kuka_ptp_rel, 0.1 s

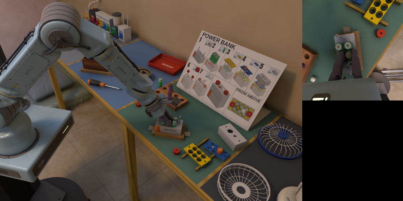R joints -6 40 21 111 -108 26 -76, 616 184 71, 57 3 -82, 6 -100 0, 20. Torso joints 500. Base. Camera 706 -486 725, -18 76 -63, 97 23 0

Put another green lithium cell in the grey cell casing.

PTP_REL {A1 0.04, A2 -0.20, A3 -0.03, A4 0.01, A5 0.43, A6 -0.13, A7 -0.38}
GRIP(31.7)
